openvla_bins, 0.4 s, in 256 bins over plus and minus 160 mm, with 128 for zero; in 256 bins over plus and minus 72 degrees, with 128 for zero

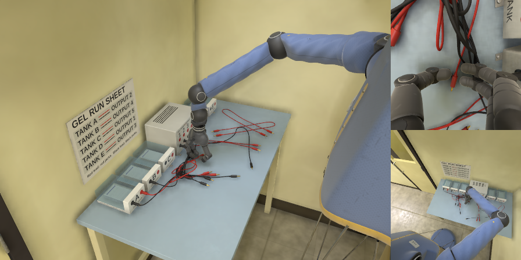R 13 140 1611, -2 81 59, -75 -41 53, 17, tips 0 -21 158, 15 19 160, -15 19 160. Base. Camera 1016, -2 -83 -55

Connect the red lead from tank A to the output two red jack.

128 128 128 128 128 128 11 128 132 128 128 123 128 128 124 128 128 128 128
